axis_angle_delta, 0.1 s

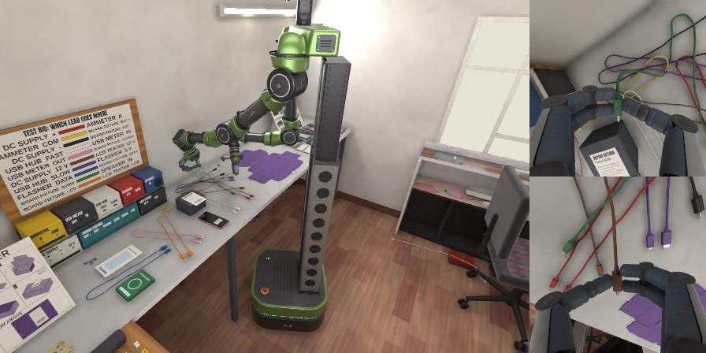R 368 -204 883, 0 -4 -100, 26 -96 4, 7, tips 0 -13 127, 12 11 130, -12 11 130. L 633 -121 943, 32 -15 -93, -87 -43 -23, 5, tips 0 12 128, 12 -10 130, -12 -10 131. Base. Camera 85 1298 1757, 6 -86 -50, -100 -8 2

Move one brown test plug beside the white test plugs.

right position: 1.2 3.3 4.9; rotation: 0.00 0.01 -1.00 12.6; gripper: 0.0; thumb: 0.0 0.5 -0.3; index: 0.0 -0.5 -0.3; middle: 0.0 -0.4 -0.3
left position: 0.1 0.0 0.0; gripper: 0.0; thumb: 0.0 -0.3 -0.2; index: 0.0 0.4 -0.2; middle: 0.0 0.4 -0.2
base: 0.0 0.0 0.0
